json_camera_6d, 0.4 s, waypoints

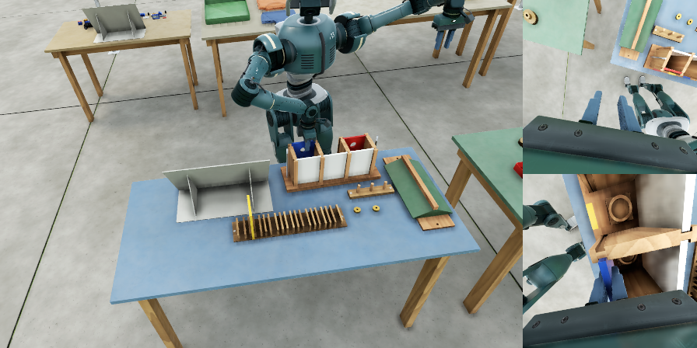R 205 -122 1628, 5 71 70, 15 68 -71, 9. L 729 -519 1448, 6 72 69, -98 16 -8, 30. Base. Camera 1203, -5 -72 -69
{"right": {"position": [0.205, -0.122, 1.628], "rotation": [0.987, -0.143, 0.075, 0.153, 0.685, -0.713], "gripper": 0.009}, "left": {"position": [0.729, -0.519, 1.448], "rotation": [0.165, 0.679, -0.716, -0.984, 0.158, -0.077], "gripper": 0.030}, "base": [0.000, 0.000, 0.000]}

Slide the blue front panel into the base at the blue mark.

{"right": {"position": [0.206, -0.113, 1.637], "rotation": [0.987, -0.143, 0.074, 0.153, 0.683, -0.714], "gripper": 0.000}, "left": {"position": [0.729, -0.519, 1.448], "rotation": [0.165, 0.679, -0.716, -0.984, 0.158, -0.077], "gripper": 0.030}, "base": [0.000, 0.000, 0.000]}
